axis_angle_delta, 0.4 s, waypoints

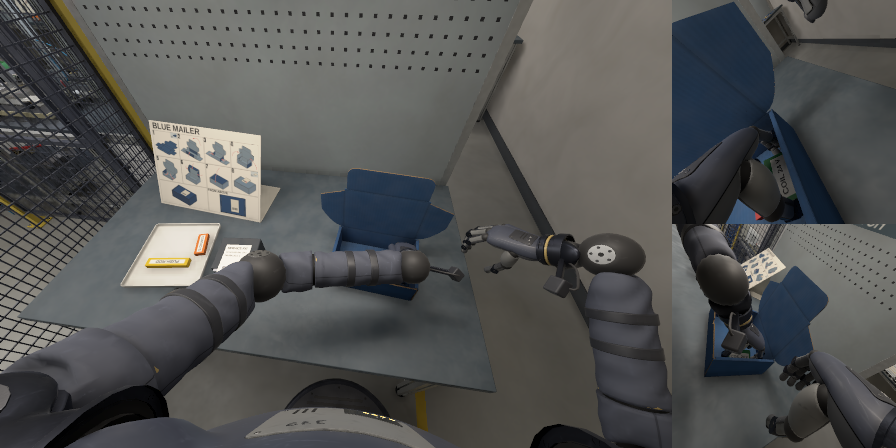R 456 -318 173, 13 12 -98, 73 66 18, 50, tips 15 14 125, 21 79 125, 4 79 125, -13 79 121, -27 82 109. L 490 -168 32, 0 0 -100, -99 16 0, 70, tips 15 -3 124, 24 -88 126, 7 -88 125, -10 -42 56, -22 -42 51. Base. Head 4 51. Camera 126 5 680, 63 5 -78, 8 -100 0

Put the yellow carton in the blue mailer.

right position: 0.0 0.1 0.0; gripper: 5.0; thumb: 0.0 0.0 0.0; index: 0.0 0.0 0.0; middle: 0.0 -0.1 0.0; ring: 0.0 0.0 0.0; little: -0.1 0.0 0.0
left position: 0.0 1.1 8.1; rotation: -0.35 -0.14 0.93 0.4; gripper: 8.4; thumb: 0.0 0.7 0.0; index: 0.0 -0.7 0.0; middle: 0.0 -0.8 0.0; ring: 0.0 0.1 0.6; little: 0.0 0.2 0.4
base: 0.0 0.0 0.0
